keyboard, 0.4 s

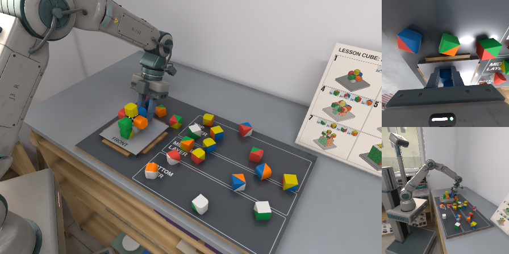R -142 529 674, -22 92 -33, 83 0 -56, 29. Camera 1351, 0 65 76, 100 -1 0

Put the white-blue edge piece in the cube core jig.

> a1 s14 x29
